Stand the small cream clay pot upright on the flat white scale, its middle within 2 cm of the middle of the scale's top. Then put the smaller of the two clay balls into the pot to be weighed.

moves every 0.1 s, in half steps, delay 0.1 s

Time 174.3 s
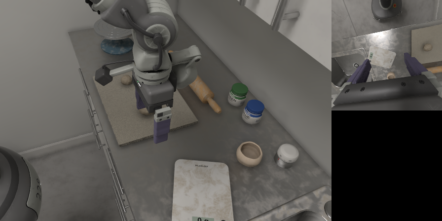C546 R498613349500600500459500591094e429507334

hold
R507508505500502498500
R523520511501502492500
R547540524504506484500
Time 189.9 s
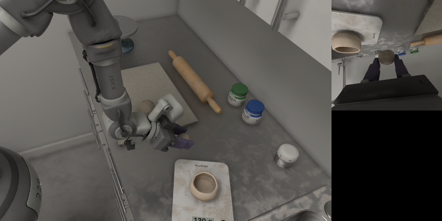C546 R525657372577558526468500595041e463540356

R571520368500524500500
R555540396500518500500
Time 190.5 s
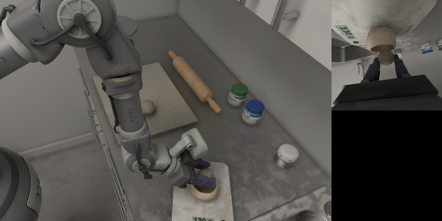C546 R538664348580558514483500599041e472547345

hold
hold
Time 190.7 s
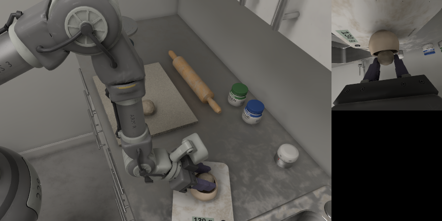C546 R538667347580558514484500599041e473550345

hold
hold
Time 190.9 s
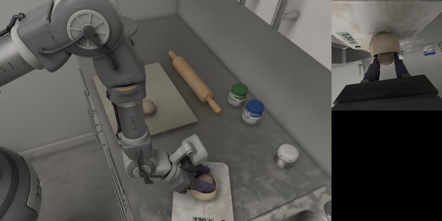C546 R538667347580558513484500599041e474551345

R500500500500500500514
hold
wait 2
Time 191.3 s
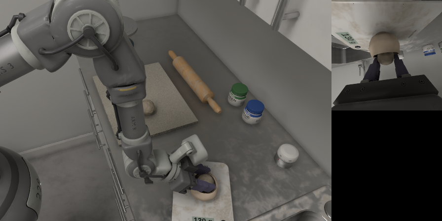C546 R538668347580558513484500599041e474551346

hold
hold
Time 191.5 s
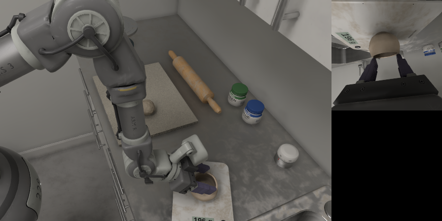C546 R538668347580558513484500599055e474551346

R494492499500500500539
R486478498
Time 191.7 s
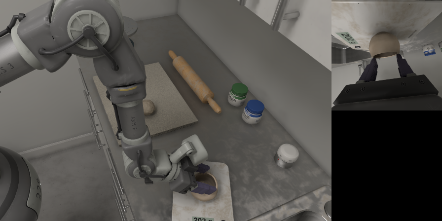C546 R538668347580558513484500599055e474551346

R474456497
R463432493
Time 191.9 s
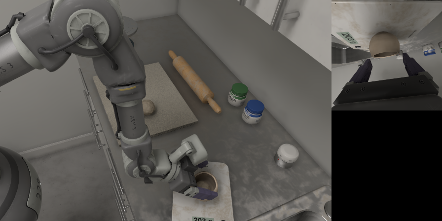C546 R538667347580558513484500599094e473550345

R453416492
R449408492
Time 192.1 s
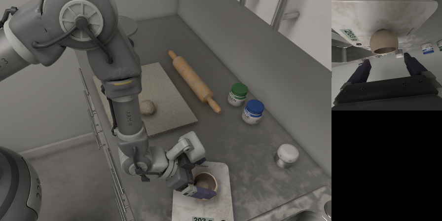C546 R536663347580558513484500599094e471546345

R453416492
R461430493
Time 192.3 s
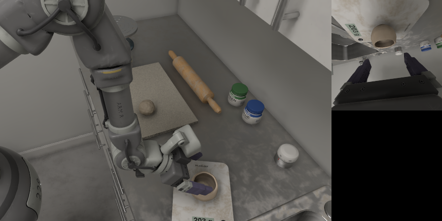C546 R532656346580558514483500599094e467539344

R472452495
hold
